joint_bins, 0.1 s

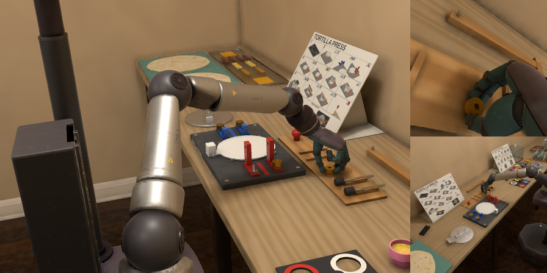R joints -69 56 -54 72 17 43 46, 600 348 25, 0 0 -100, 97 -26 0, 21, tips 15 29 125, 24 65 125, 6 64 125, -10 40 59, -22 40 54. Torso joints 581. Base. Camera -12 -822 682, 20 90 -39, 97 -25 -7

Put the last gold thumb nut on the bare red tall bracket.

128 126 127 127 127 131 127 15 128 128 128 128 128 128 128 128 128 128 128 128 128 128 127 128 128 128 128
